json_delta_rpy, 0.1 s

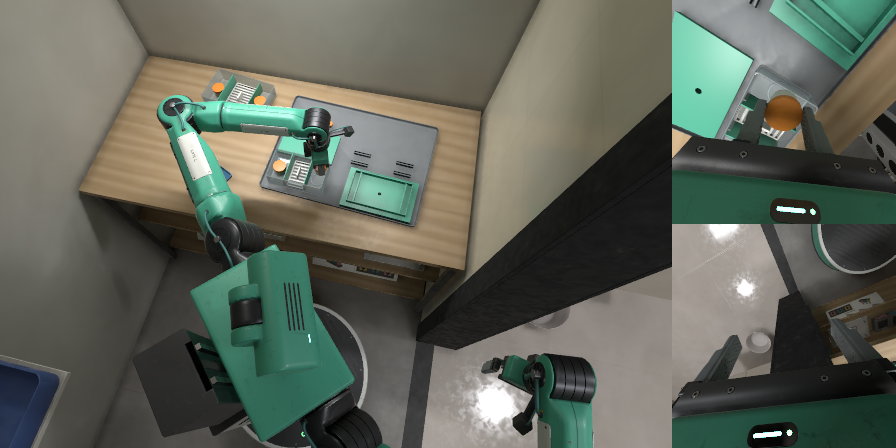R 433 -335 1092, 0 0 -100, -53 85 0, 110. L 406 435 910, 1 0 -100, -43 -90 0, 43. Base. Camera 111 -166 2014, 19 34 -92, 85 -52 -1

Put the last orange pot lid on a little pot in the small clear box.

{"left": {"position": {"x": -3.1, "y": 2.8, "z": -2.0}, "rotation": {"roll": 0.0, "pitch": 0.0, "yaw": -6.3}, "grip": 0.30}}
